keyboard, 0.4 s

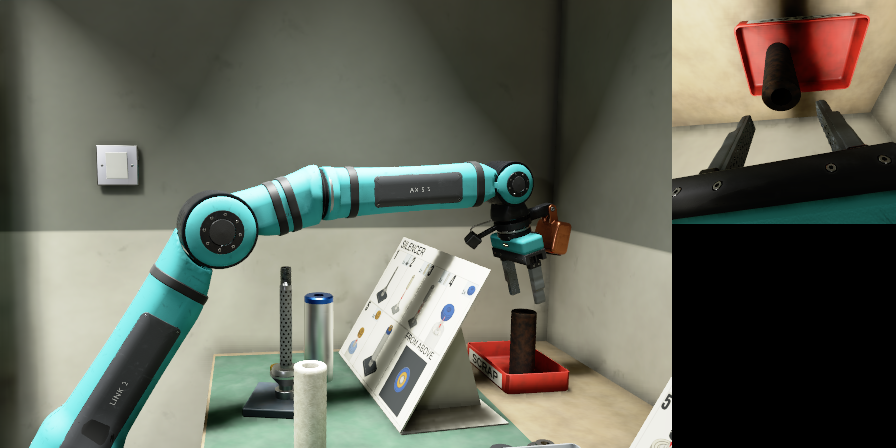R 377 267 1216, 25 96 8, -32 0 95, 71. Camera 1268, 0 11 99, 100 -1 0

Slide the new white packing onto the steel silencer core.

> a17 r47 s13 q1 j1
